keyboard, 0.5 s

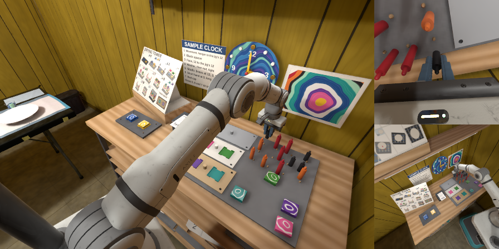R 374 593 652, 14 98 11, -66 0 75, 16. Camera 660, -2 63 78, 100 4 0

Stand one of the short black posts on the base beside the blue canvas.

> a89 r56 w24 q9 x16
